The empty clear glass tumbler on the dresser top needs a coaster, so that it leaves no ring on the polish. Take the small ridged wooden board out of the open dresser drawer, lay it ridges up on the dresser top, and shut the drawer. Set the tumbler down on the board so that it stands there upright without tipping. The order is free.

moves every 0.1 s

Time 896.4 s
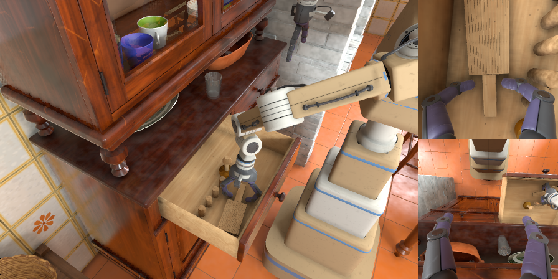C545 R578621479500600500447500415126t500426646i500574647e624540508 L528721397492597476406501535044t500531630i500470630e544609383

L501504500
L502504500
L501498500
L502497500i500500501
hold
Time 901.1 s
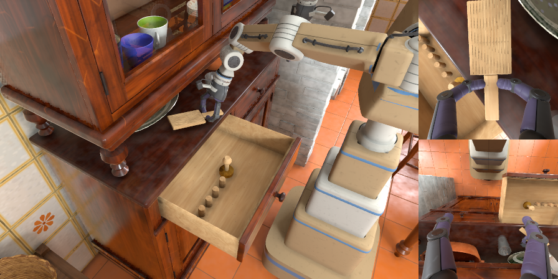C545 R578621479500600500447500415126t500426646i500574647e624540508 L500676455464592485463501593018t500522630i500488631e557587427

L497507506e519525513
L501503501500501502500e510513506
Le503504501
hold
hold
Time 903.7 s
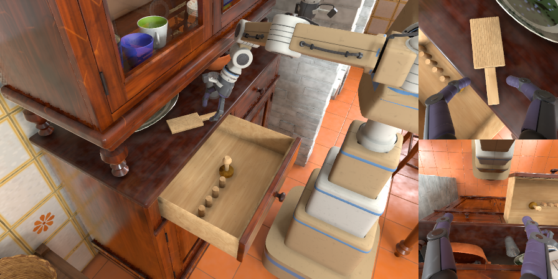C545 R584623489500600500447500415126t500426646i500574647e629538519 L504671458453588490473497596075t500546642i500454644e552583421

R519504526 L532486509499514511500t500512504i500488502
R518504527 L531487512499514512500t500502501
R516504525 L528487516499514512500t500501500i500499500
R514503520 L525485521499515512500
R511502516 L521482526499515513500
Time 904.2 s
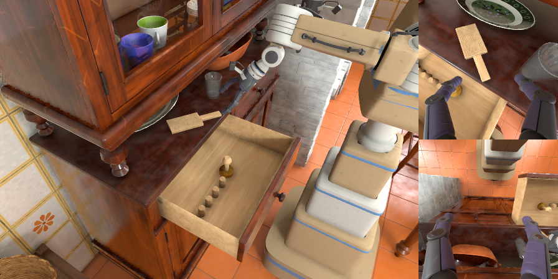C545 R592626502500600500447500415126t500426646i500574647e635538532 L518663466434575504501494600100t500558646i500442646e553578423

R507500509 L516480533499515513500
R504500504 L513478540499515513500
R502499501 L507479542499514512500
L502483540499512511500
L494494529500508507500e507510508
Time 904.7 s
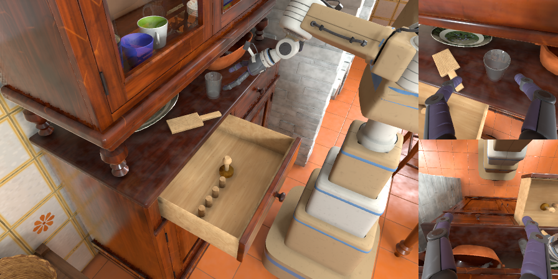C545 R594626505500600500447500415126t500426646i500574647e637539534 L523653487423560521526499597100t500558646i500442647e564576434

L489505515501504503500e498516498
L490507503e494514494
L495503498e496506496
hold
hold
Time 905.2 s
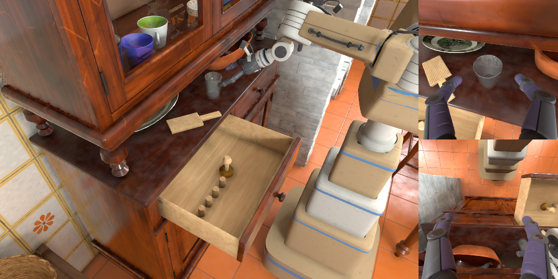C545 R594626505500600500447500415126t500426646i500574647e637539534 L520655491422558524529499596100t500558646i500442647e563581433

hold
hold
hold
R501498498 L501500497
hold
R502498498
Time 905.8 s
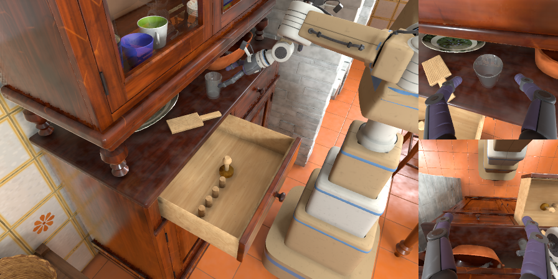C545 R594626505500600500447500415126t500426646i500574647e637539534 L520656491422558524529499596100t500558646i500442647e562581433

hold
hold
L493504501t500490500i500510500e498509497
L485510503t500487500i500512500e496515495
L480515504i500512500e496520494
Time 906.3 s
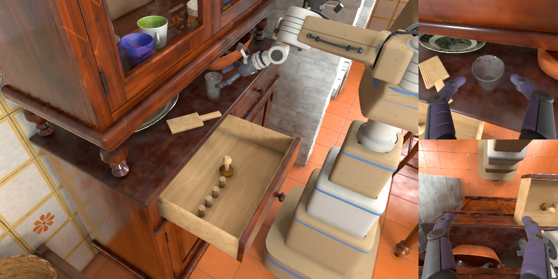C545 R594626505500600500447500415126t500426646i500574647e637538534 L515659492422558524529499596081t500548646i500451647e562584432

L479516504t500495500i500512493e498520495
L483513503t500497500i500512489e499517496
L488509502t500496497i500513486e500514497
Lt500493492i500504493e500508498
L499501499t500492489i500498501
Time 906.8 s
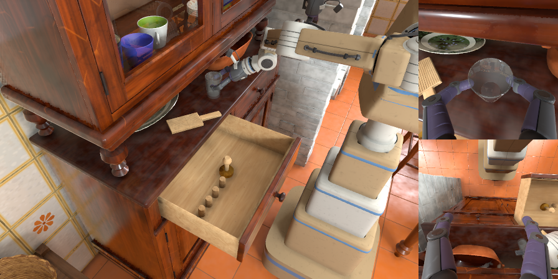C545 R594626505500600500447500415126t500426646i500574647e637538534 L509664494422558524529499596057t500540641i500466634e561591431

Lt500489489i500499500
Lt500492499i500508497
Lt500498507i500517493
L501496498t500497506i500520492
L499486496t500493502i500516495
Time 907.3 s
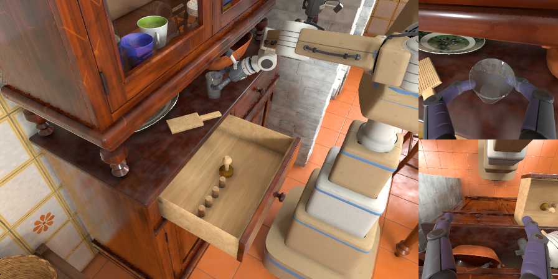C545 R594626505500600500447500415126t500426646i500574647e637538534 L508664494422558524529499596053t500541642i500472631e561591430

L496478490t500484492i500514493
L487482476t500482488i500512494
L478490462t500484490i500513495
L472495452i500515495
L471497450
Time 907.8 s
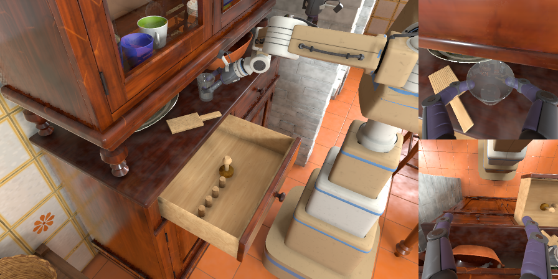C545 R594626505500600500447500415126t500426646i500574647e637538534 L498658478422557525530499596053t500538636i500469630e550583418

L471498451
L471498451e479492455
L473499454t500487497i500516494e484499453
L475500457e488504454
L481502467e493505466
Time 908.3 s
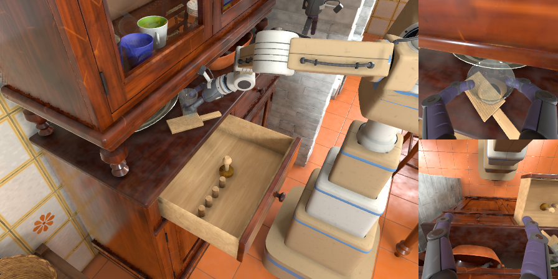C545 R594626504500600500447500415126t500426646i500574647e637538534 L483659455422558524529499596053t500539636i500470630e539580395

L489504479e497507479
L495502490
hold
hold
hold
hold
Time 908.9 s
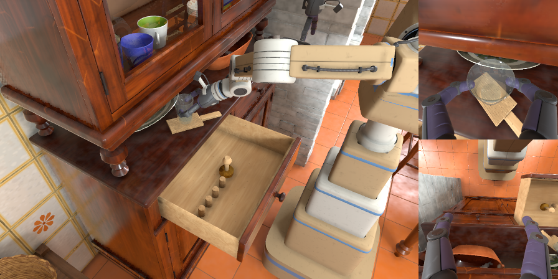C545 R594626504500600500447500415126t500426646i500574647e637538534 L480660451422558524529499596053t500539636i500470630e538582388

hold
L503497501
L503497502
hold
hold
Lt500487497i500517493
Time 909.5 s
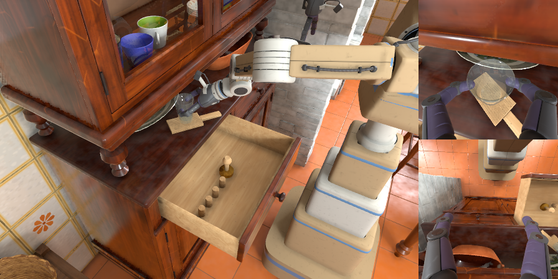C545 R594626504500600500447500415126t500426646i500574647e637538534 L481660451422558525529499596053t500539636i500470630e538582389

hold
L502499500
L502501500
L502503500
L502503500
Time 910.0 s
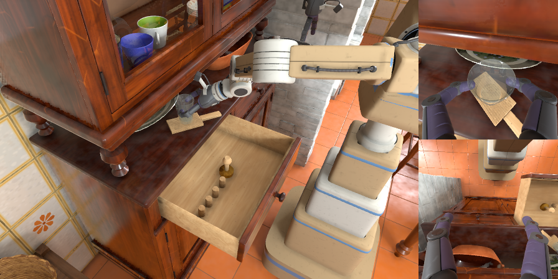C545 R594626504500600500447500415126t500426646i500574647e637538534 L481661451422558525529499596053t500540637i500471629e538582389

L502504500
L501504500
L501504500
L502503500
L502497500
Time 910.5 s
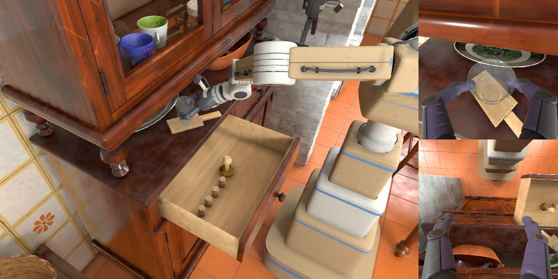C545 R594626504500600500447500415126t500426646i500574647e637538534 L481663451422557525529499596053t500539636i500470629e539584390

hold
L501498500
hold
hold
hold
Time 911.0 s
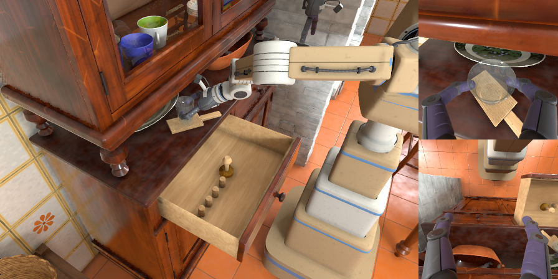C545 R594626504500600500447500415126t500426646i500574647e637538534 L481663451422558525529499596053t500540637i500471629e539584390

L502498500t500490498i500511496
Lt500497499i500504499
Lt500502502i500499500
L504496499t500504505i500497503
L512491497t500506507i500494508
L520484494t500510508i500484517
L530480491499500499500t500509505i500481514
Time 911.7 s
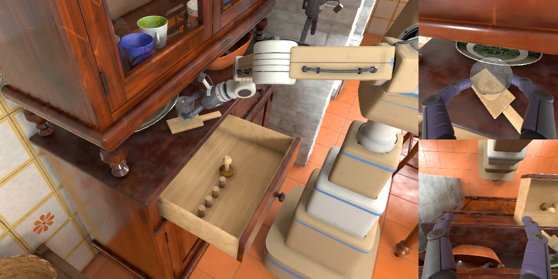C545 R594626504500600500447500415126t500426646i500574647e637538534 L485660450422557525530499596071t500548644i500461639e538582387

L538480488498501498500t500504502
L544488484497502494500
L546500480495503489500i500499500
L546511477493504486500t500501500
L545517474492505484500t500501500
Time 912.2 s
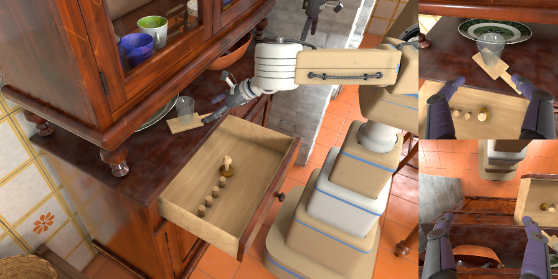C545 R594626504500600500447500415126t500426646i500574647e637539534 L507657440432569525535501594088t500552646i500448647e537579379

L542520469492505484500
L539519463493504486500
L535517458494504487500e504500466
L531516453494504488500
L528515452495503489500
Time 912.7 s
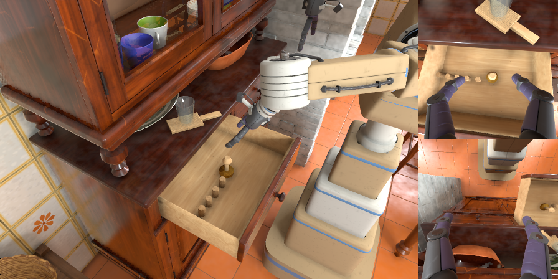C545 R594626504500600500447500415126t500426646i500574647e637538534 L525668420452585520543502590088t500553646i500448647e539579363

L527514451495503490500
L526514451495503490500
L525514451495503490500
L525513452496503491500
L526514450496503491500
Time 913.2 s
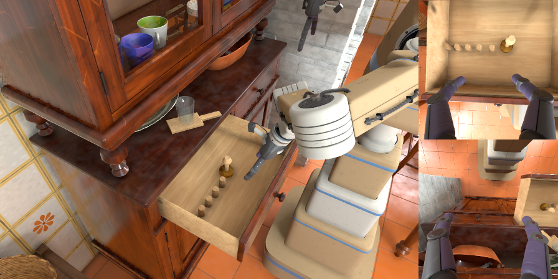C545 R594626504500600500447500415126t500426646i500574647e637539534 L538676394468594515548502588088t500553646i500448647e551583337

L525514451496503491500
L524515453496503491500
L521520456496503491500
L517527464497503493500
L508534479498502496500
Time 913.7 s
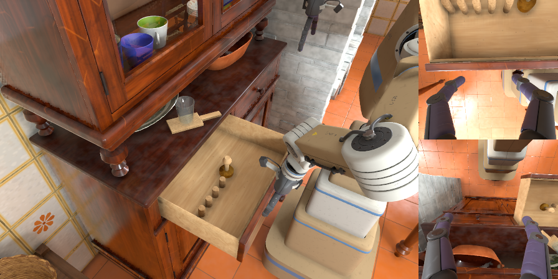C545 R594626504500600500447500415126t500426646i500574647e637539535 L549687371484598510553500585089t500553646i500448647e566584320

L500537493
L492528505
L486515510
L478506515502500503500
L470501519504500507500
